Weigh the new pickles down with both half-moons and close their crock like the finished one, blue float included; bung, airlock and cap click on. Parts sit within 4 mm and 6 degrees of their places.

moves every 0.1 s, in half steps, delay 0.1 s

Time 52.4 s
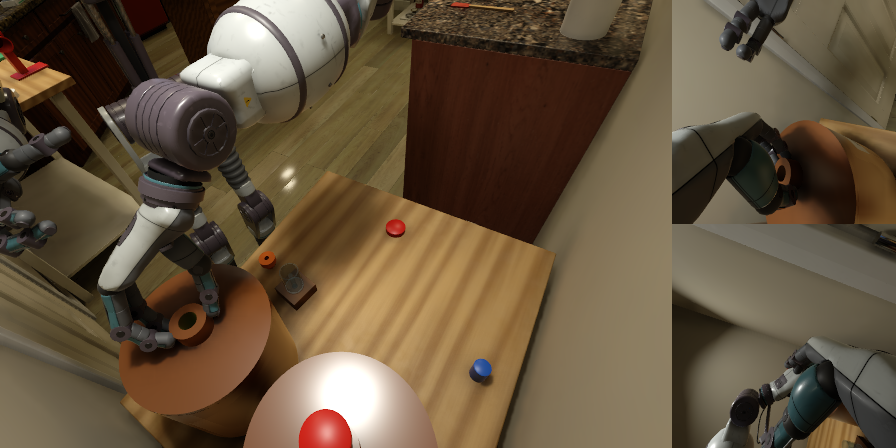C551 R401562330597478513516514402119t521486652i530630654m506630655e275594437 L439599298521591465587498549040t522473653i534414655m509412654e510543424

hold
L501506498t501477494i499512497m500511497
L501502498t500492499i500504499m500504499
L502500501t501500500i500499500m500499500
L502500501t500501500
Li500499500m500499500
Li500499500
Lt500502500i500497500m500497500
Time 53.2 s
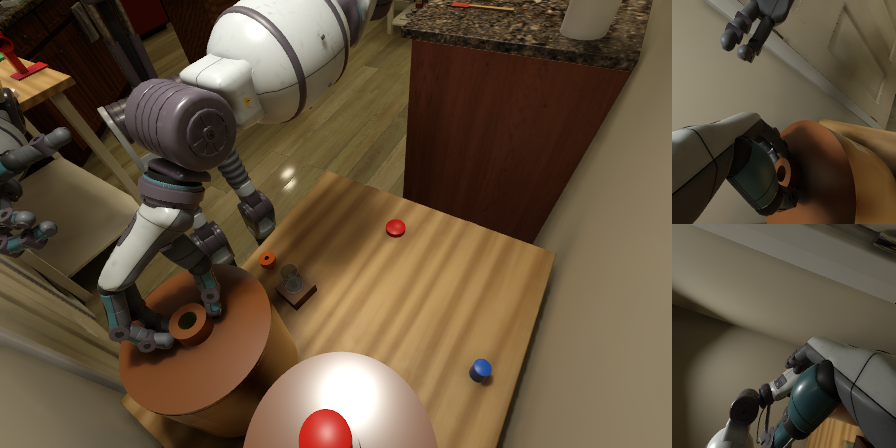C551 R401562330597478513516515402119t521486652i530630654m506630655e275594437 L439599298521591465587498549045t522476653i534411655m509410655e510543424

Lt500506500i499492500m500493500
L501496498t500510500i499489500m500490500
L501486498t500507500i500491500
L500474500i500496500
L500462500m500499500
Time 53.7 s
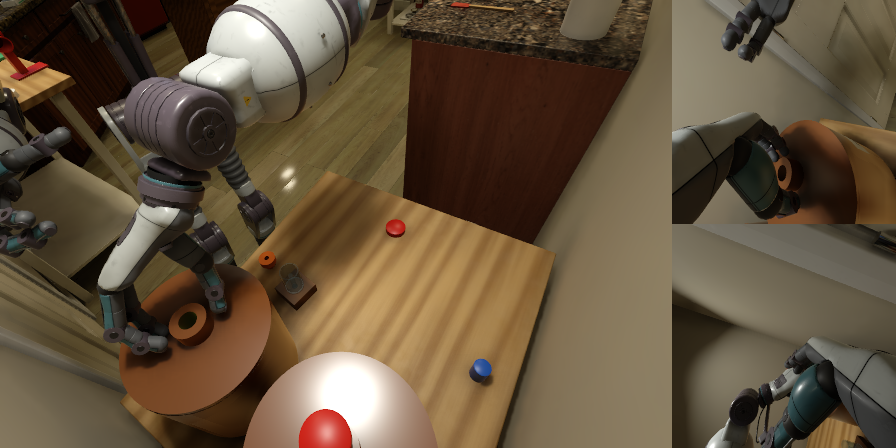C551 R401562330597478513516514402119t521486652i530630654m506630655e275594437 L440598297521591466587498549063t522484653i533401655m509400655e510543423

L500456500
L500460500t500499500
L500470500t500499500e507478495
L498482499
